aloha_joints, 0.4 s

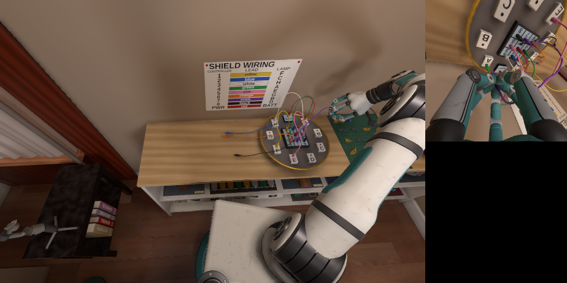R joints 34 54 64 29 76 -118, 662 -257 203, 12 49 -87, 25 83 50, 6, tips 0 -11 143, 9 -3 142, 7 8 143, -7 8 143, -10 -4 142. Torso joints 732. Base. Camera 12 196 865, 52 9 -85, 16 -99 0
[0.585, 0.941, 1.112, 0.506, 1.318, -2.061, 0.04, 0.000, -0.011, 0.143, 0.009, -0.003, 0.142, 0.007, 0.008, 0.143, -0.007, 0.008, 0.143, -0.010, -0.004, 0.142, 0.732, 0.000, 0.000, 0.000]

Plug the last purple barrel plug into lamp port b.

[0.624, 1.121, 1.044, 0.632, 1.310, -2.177, 0.06, 0.000, 0.006, 0.131, -0.015, 0.005, 0.122, -0.010, -0.013, 0.122, 0.010, -0.013, 0.122, 0.015, 0.005, 0.122, 0.732, 0.000, 0.000, 0.000]
